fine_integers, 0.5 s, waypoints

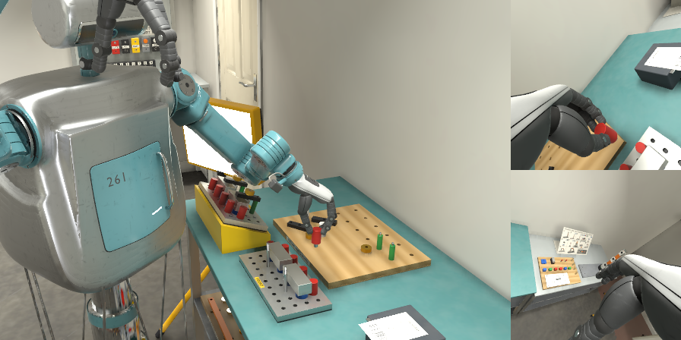R 452 -281 661, 0 0 -100, 100 0 0, 96, tips 15 -12 123, 21 106 124, 4 106 125. L 421 274 191, 1 0 -100, -78 -62 -1, 14, tips 16 -33 124, 24 -62 125, 6 -61 126. Base. Camera 896 -704 767, -51 78 -37, 84 54 -2
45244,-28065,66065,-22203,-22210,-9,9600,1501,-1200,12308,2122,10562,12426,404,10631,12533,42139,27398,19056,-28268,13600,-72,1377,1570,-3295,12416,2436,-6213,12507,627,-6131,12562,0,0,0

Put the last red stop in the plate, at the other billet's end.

45229,-28042,65993,-22210,-22218,10,9600,1500,-1198,12309,2123,10560,12426,403,10630,12534,43209,21501,12436,-28713,12593,27,0,1772,-5708,11477,2213,-5090,12140,567,-4813,11965,9,0,1
